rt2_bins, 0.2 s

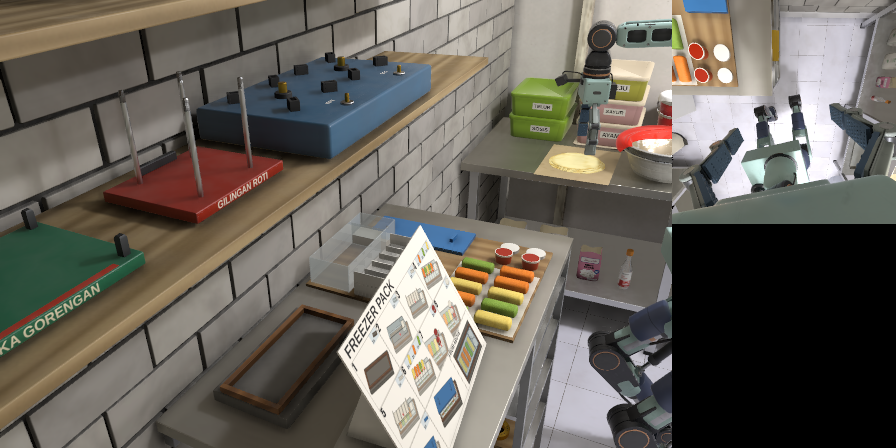R 340 -99 258, 0 0 -100, 0 -100 0, 138. Base. Camera 623 1506 825, 22 -86 -46, -97 -22 -5

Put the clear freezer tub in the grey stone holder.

0 128 128 128 128 128 128 0 133 152 124
